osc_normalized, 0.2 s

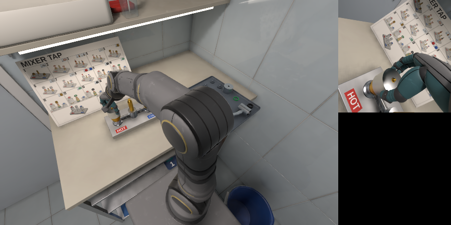R 484 75 113, 0 0 -100, 94 34 0, 44, tips 13 10 104, 21 67 105, 6 68 105. Base. Head -34 50. Camera 3 115 591, 53 -36 -76, -56 -83 0

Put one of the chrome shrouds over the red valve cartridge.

[-0.001, -0.001, -0.027, 0.000, 0.000, 0.000, 0.27, 0.000, 0.000, 0.000, 0.000, 0.000, 0.000, 0.000, 0.000, 0.000, 0.000, 0.000, 0.000, 0.000, 0.000]
